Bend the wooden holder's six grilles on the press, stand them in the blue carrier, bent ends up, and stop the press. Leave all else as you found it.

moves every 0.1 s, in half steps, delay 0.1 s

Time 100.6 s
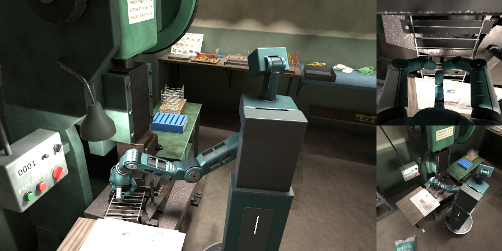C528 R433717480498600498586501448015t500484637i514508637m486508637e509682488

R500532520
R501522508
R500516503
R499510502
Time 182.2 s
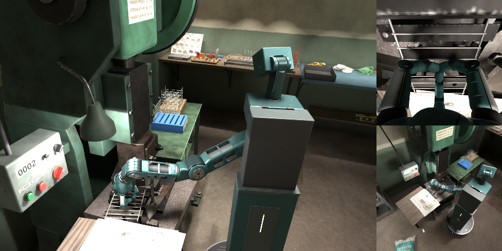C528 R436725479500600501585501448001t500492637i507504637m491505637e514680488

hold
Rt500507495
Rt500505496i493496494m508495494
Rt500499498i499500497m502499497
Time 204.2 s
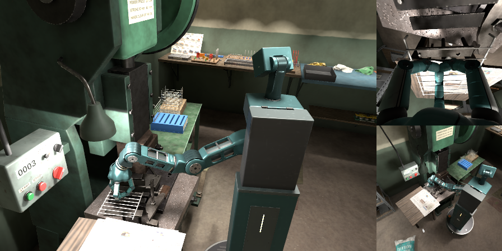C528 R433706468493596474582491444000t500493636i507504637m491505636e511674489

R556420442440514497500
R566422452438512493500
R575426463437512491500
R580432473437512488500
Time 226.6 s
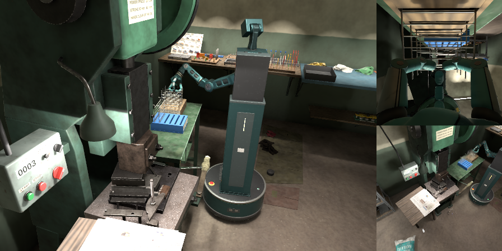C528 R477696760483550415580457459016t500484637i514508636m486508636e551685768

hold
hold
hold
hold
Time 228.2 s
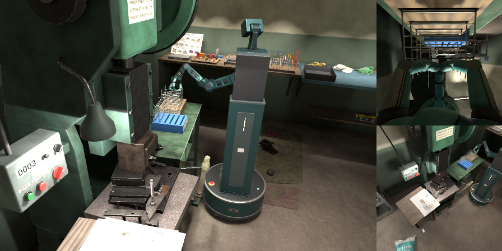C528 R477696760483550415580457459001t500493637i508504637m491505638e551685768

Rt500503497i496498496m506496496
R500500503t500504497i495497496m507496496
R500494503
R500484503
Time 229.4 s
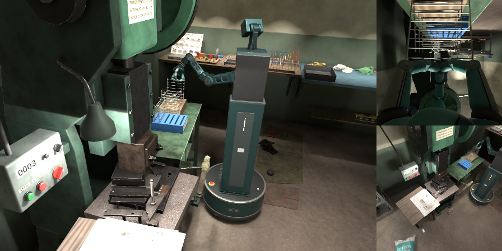C528 R482676770477548415578456455000t500493637i507504637m492505637e551677776

R604472585486536505500t500506495i492495493
R609476584488538506500t500507495m510494493
R613480582489538504500
R617484580491538506500
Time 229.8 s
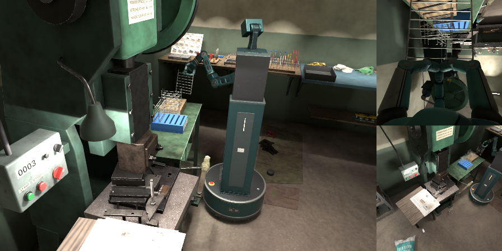C528 R502669788452538421565454439000t500493637i507504637m492505637e568686786

R614486578494538505500
R611488573495536504500
R588490556495530504500
R560494537498520503500
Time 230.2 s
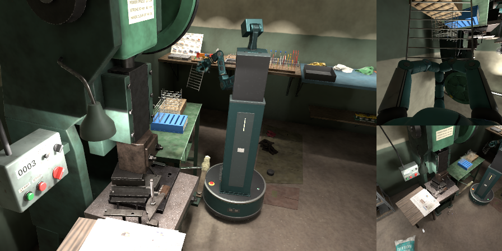C528 R527665805430533437546453425000t500493637i507504637m492505637e588692793

R530498517499510502500
R509500504
R500500500
hold
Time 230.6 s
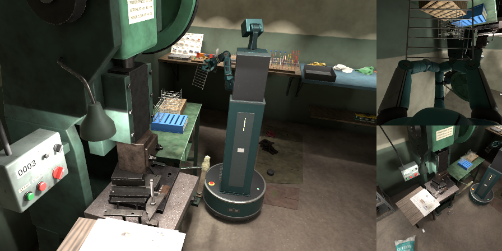C528 R535664811423531444539453421000t500493637i507504637m492505637e595693794

hold
hold
hold
hold
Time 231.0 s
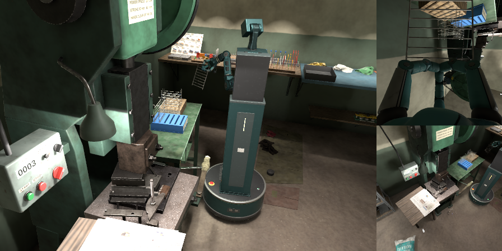C528 R535664811423531443539452421000t500493637i507504637m492505637e595693794

hold
B497500500
B492500500
B486500500
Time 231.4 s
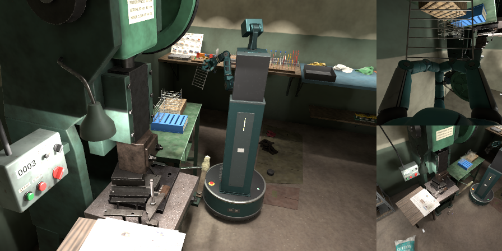C528 R535664811423531443539452421000t500493637i507504637m492505637e595693793

B480500501
B475500501
B470500501
B465500501
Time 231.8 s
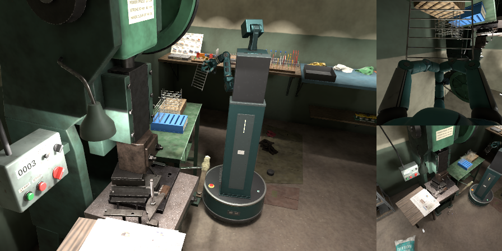C528 R534664804424531443539452421000t500493637i507504637m492505637e594693785

B460500502
B456500502
B451500502
B447500502
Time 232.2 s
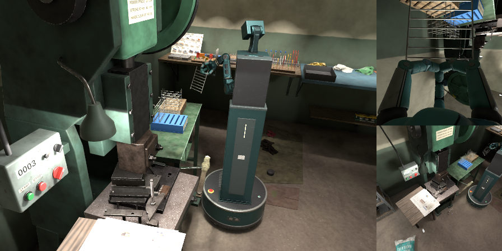C528 R531664785424531443540452422000t500493637i507504637m492505637e591693769

B444500503
B440500503
B437500503
B434500503
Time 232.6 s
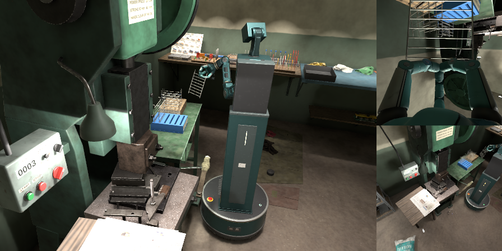C528 R527664761424531442540452422000t500493637i507504637m492505637e587693744

B432500503
B430500503
B429500503
B427500503
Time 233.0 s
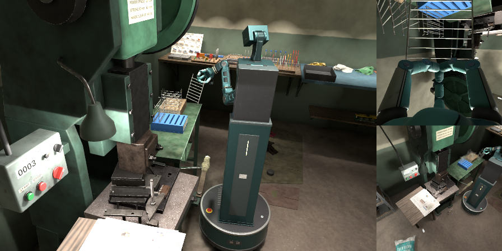C528 R522664731425531442541452422000t500493637i507504637m492505637e583693715

B426499503
B426499503
B426500502
B426500501
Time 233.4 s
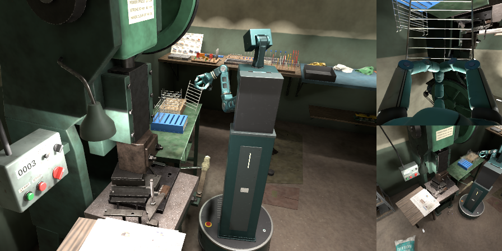C528 R517664697425531441542453423000t500493637i507504637m492505637e578693683

B427500502
B429500503
B430500503
B432500503
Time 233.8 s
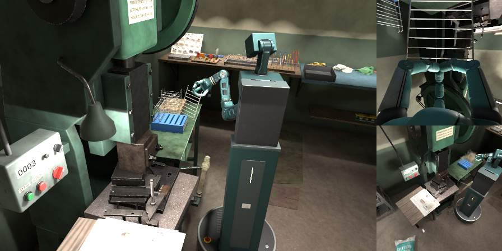C528 R513664665426531441542453423000t500493637i507504637m492505637e574693651

B435500503
B438500503
B441500503
B444500502
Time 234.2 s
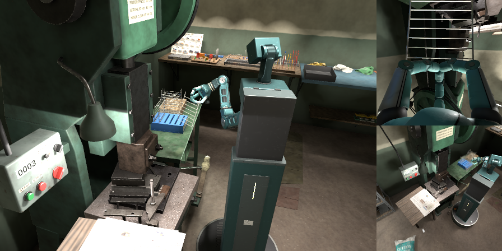C528 R509664636426531440543453423000t500493637i507504637m492505637e570693622

B448500502
B452500502
B456500502
B461500502
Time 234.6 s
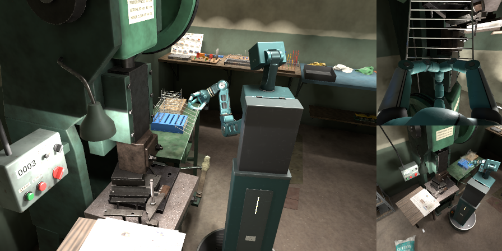C528 R507664615426531440543453423000t500493637i507504637m492505637e567693599

B466500502
B471500501
B476500501
B481500500
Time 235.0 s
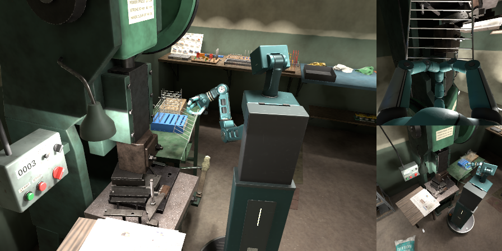C528 R504664597427531439544453423000t500493637i507504637m492505637e566693584

B487500500
B492500500
hold
hold
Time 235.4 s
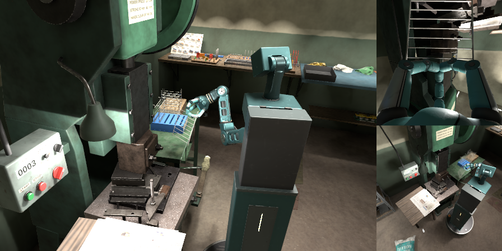C528 R504664591427531439544453424000t500493637i507504637m492505637e565693577

hold
hold
hold
hold
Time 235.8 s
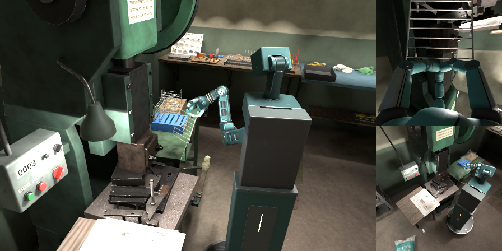C528 R504664591427531439544452424000t500493637i507504637m492505637e565693577

hold
R486510509500504500500
R467522520500508500500
R441540536501514498500
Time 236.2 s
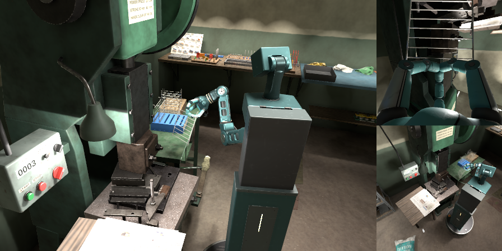C528 R503665591426531440543453423000t500493637i507504637m492505637e564693577

R420556550501520498500
R405568557502524497500
R401576559504528495500
R404580555504530495500
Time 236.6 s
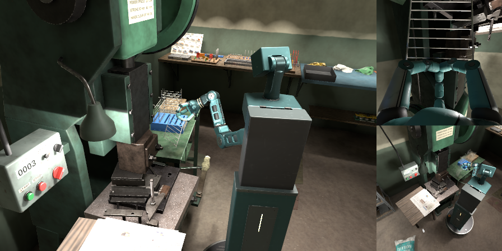C528 R486676602420532450532452418000t500493637i507504637m492505637e558695573

R416580549504528495500
R443572540503524492500
R477560530504518491500
R516542525507510488500
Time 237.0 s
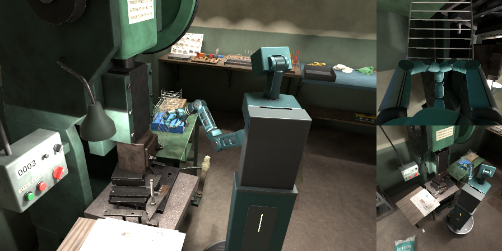C528 R469694613414537466514453413000t500493637i507504637m492505637e551697568

R543530522509504482500i492496494m509495494
R556526522509502474500t500505496i494496495m508496495
R560528520510500467500
R556532519513500462500
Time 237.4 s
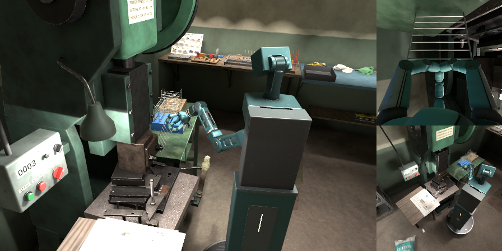C528 R476702618418550472504457410000t500493637i507504637m492505637e553698568

R551538518514500461500
R548542516513500462500i493496494m509495494
R545544516513500462500m508495494
R540550513513498460500t500504497i495497496m506496496
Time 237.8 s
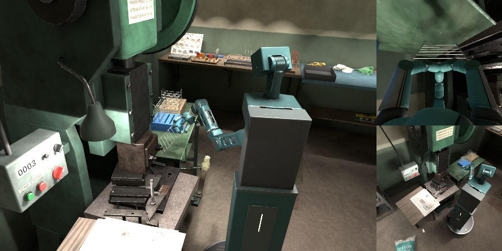C528 R488711622435573478493466406000t500493637i507504637m491505637e553697569

R534554511514498458500
R527558510516500459500
R521560508516500459500
R516560505516500459500i494497495m507496495
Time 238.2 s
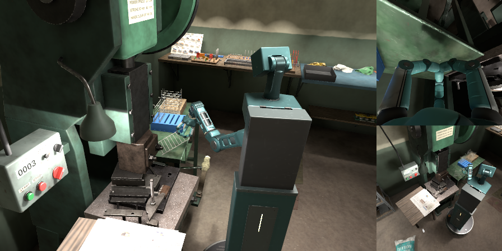C528 R497723625461591486485479403000t500493637i507504637m492505637e549697567

R510556503514500461500t500505496i494496495m508496495
R504548501510502470500i493496494m508495494
R502536501507500480500t500506495i492496493m509495493
R502520501504500491500
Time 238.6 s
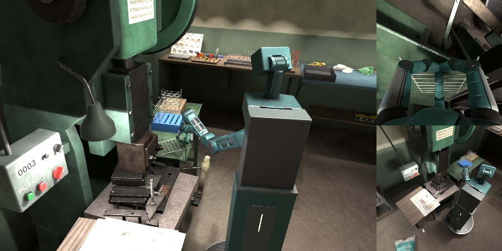C528 R500735626487599495481493402000t500493637i507504637m491505637e544697562

R501510498t500505496i494496495m508495495
hold
R500502500
hold
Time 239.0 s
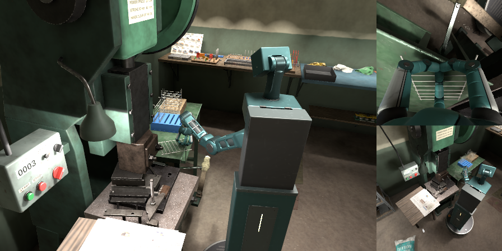C528 R501738626491600497481496402000t500493637i507504637m491505637e543697562

hold
Rt500506496i492496494m509495494
Rt500507495i491495493m510494493
hold
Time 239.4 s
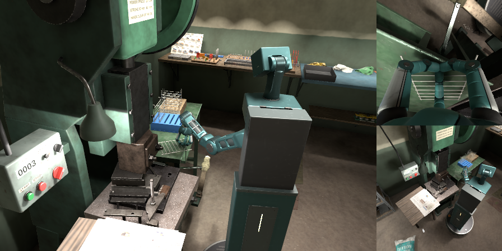C528 R501738626491600497481496402000t500493637i507504637m491505637e543697562

Rt500503496i495497494m507496494
Rt500496499i502501498m500500498
R500500500t500491500i506504499m496503499
Rt500491501i507504501m495503501
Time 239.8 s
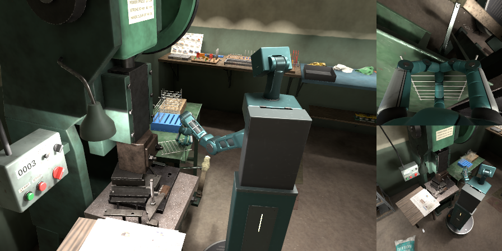C528 R501738626491600497481496402001t500492636i507504636m491505636e543697562

Ri506504501m495503501
Rt500498500i503501501
Rm499500500
hold
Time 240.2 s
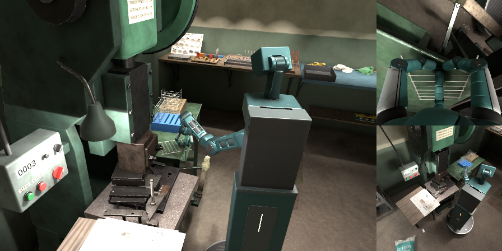C528 R501738626491600497481496402016t500484637i514508637m486508636e543697562

R500498500
R500492500
R494484498501500498500
R482478494
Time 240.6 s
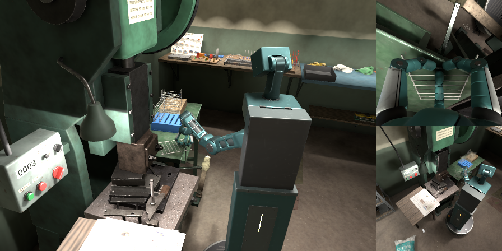C528 R500738626491600497481496402016t500484637i514508637m486508636e543697562

R461482486501500496500
R441492479500498493500
R437502478502498494500
R446508479502500494500
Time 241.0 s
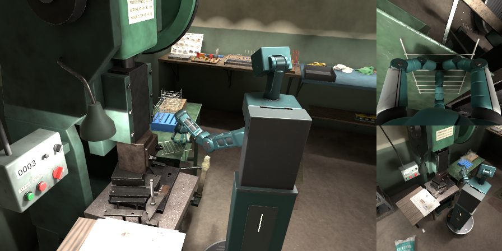C528 R493734623495600498481497402016t500484637i514508637m486508636e537692561

R467514488
R486518495
R498516499
R500512500
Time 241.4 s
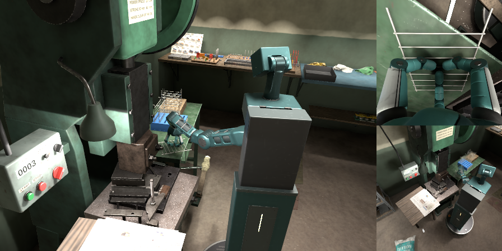C528 R485737621498600499481498402016t500484637i514508637m486508636e532687560

hold
hold
hold
Ri499500500
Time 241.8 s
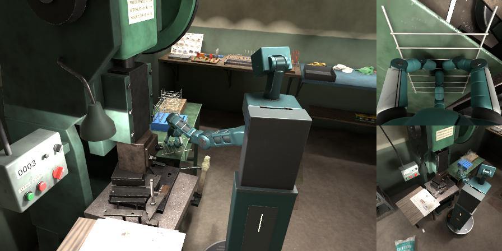C528 R485738621497600499481498402016t500484637i514508637m487508636e532687560

Rt500501500i498499500m500500501
Rt500505500i495497500m503498501
Rt500505500
Rt500505500i495497500m504498501
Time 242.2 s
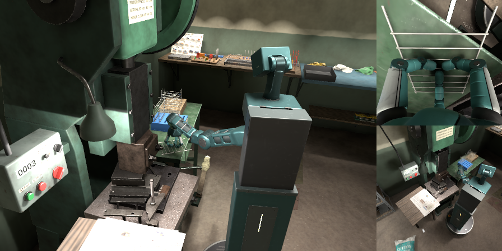C528 R485738621497600499481498402012t500485637i512507637m487507636e532687560

Rt500505500i495497500m504498501
Rt500505500i495497500m504498500
Rt500505500m501500500
Rt500501498i497498497m503498497
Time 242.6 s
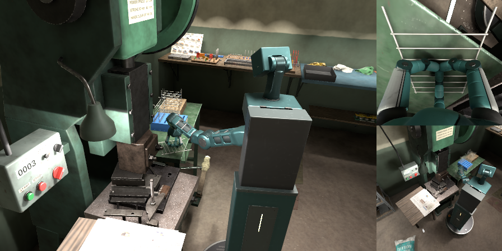C528 R485738621497600499481498402002t500492637i508504638m491505637e532687560

R500504500t500502497i495497495m506497496
R500494500
R500478500
R500466500
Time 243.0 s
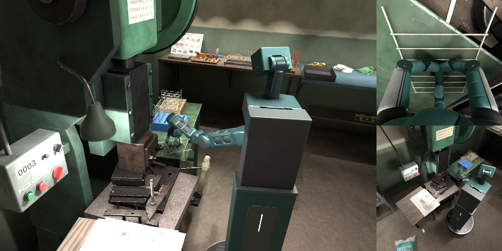C528 R485738621497600499481498402001t500492636i507504637m491505637e532687560

R500464500
R500474500
R500488500
hold
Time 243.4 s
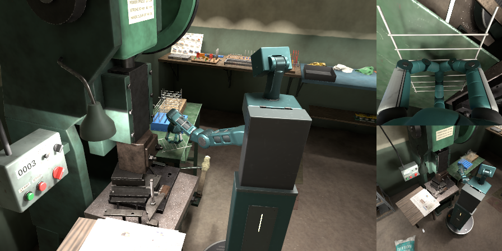C528 R485731621497600499481498402001t500492636i507504637m491505637e531686560

hold
hold
hold
hold
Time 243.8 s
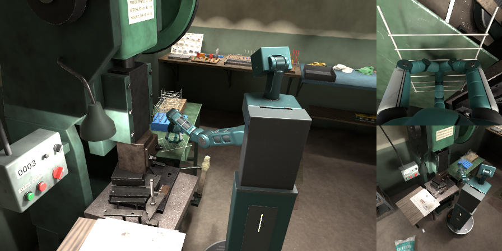C528 R485731621497600499481498402001t500492636i507504637m491505637e531686560

hold
hold
hold
hold
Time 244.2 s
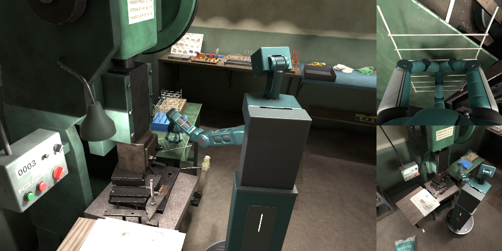C528 R485731621497600499481498402001t500492636i507504637m491505637e531686560

hold
hold
hold
hold
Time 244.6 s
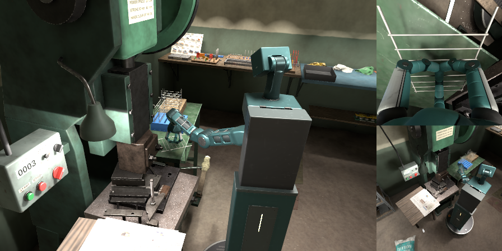C528 R485731621497600499481498402001t500492636i507504637m491505637e531686560

hold
R498492489500496500500
R496482475499490502500
R496470452498484503500
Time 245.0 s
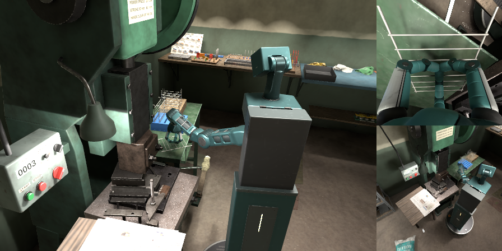C528 R485731620497600499482498402001t500492636i507504637m491505637e531687560

R496460432498478503500
R496458415498472503500
R501460406498468503500
R503470395499466504500
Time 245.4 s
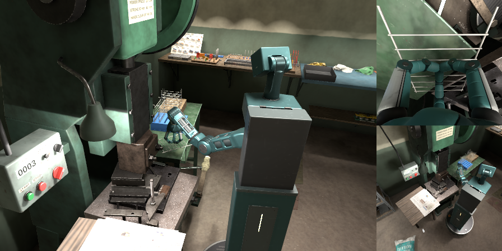C528 R484723606495600497498497400001t500492636i507504637m491505637e532694553

R507478388501464506500
R511486381504462505500
R515492376504462505500
R519500372505460506500
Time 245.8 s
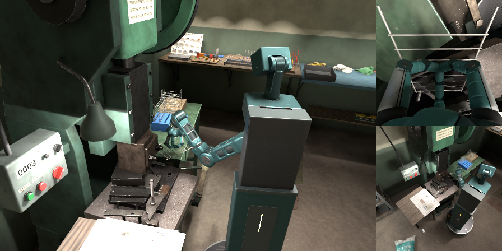C528 R485717582491600497525500403001t500492636i507504637m491505637e535705541

R521504368504460508500
R523508365504460508500
R523508362504458508500
R521508361501458508500
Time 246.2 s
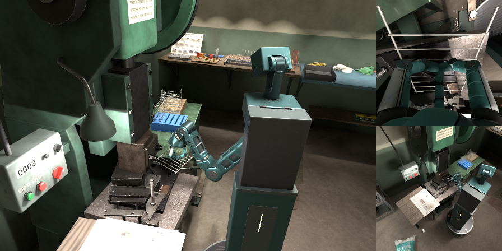C528 R489718554486599499552506415001t500492636i507504637m491505637e543715526

R521510358497460510500
R520508360494462508500
R517504360491462508500
R511496361488464509500
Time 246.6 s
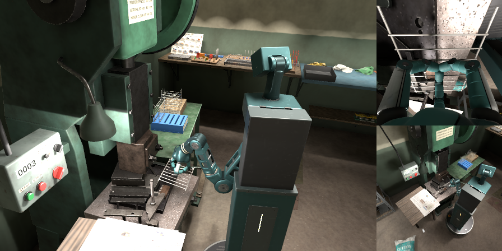C528 R493720524480598494574511434001t500492636i507504637m491505637e552722513

R506486365488466509500
R497470373489468512500
R486450385490470517500
R476426402492474521500
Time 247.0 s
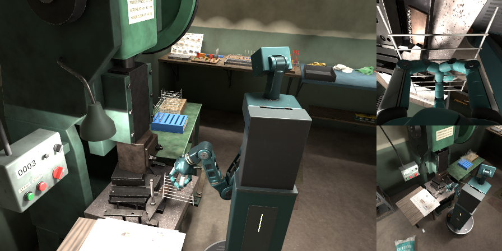C528 R495716495476595482588514454001t500492636i507504637m491505637e554722503

R465410416494478525500
R453400430495482526500
R444396438498484523500
R433404445501488518500
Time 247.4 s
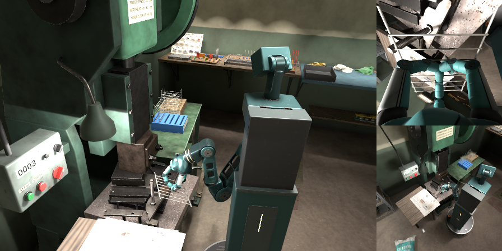C528 R487698476463589473591529469001t500492636i507504637m491505637e542715493

R421418449503492512500
R413438453504498505500
R408456459505500496500
R409482465507504490500
